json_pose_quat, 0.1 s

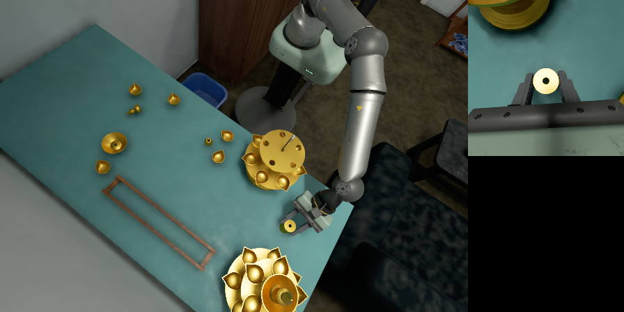R 723 368 47, 55 -16 -82, -26 -97 1, 37. Camera 968 186 808, -39 -12 -91, -58 80 15
{"arm": {"position": [0.723, 0.368, 0.047], "rotation": [0.045, 0.946, -0.121, 0.299], "gripper": 0.037}}

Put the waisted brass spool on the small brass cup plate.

{"arm": {"position": [0.723, 0.368, 0.056], "rotation": [0.044, 0.946, -0.121, 0.299], "gripper": 0.027}}
